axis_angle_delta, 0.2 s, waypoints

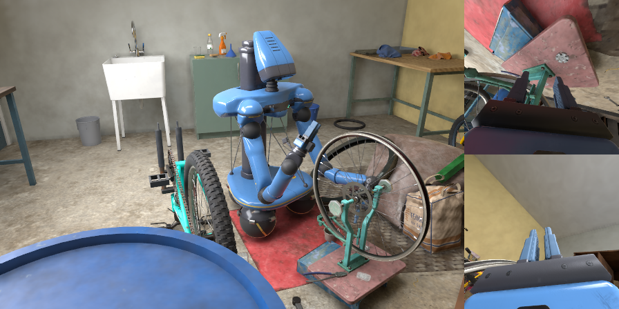R 502 -216 797, 20 52 83, 10 -85 51, 16. L 639 46 233, 16 -58 -80, 82 53 -22, 50. Base. Camera 1401 -1461 1270, -71 59 -38, 65 76 -2

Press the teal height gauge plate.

right position: 0.0 0.0 0.0; rotation: -0.92 0.35 -0.17 0.1
left position: -3.7 1.1 3.7; rotation: -0.83 0.47 -0.31 6.6
base: 0.0 0.0 0.0
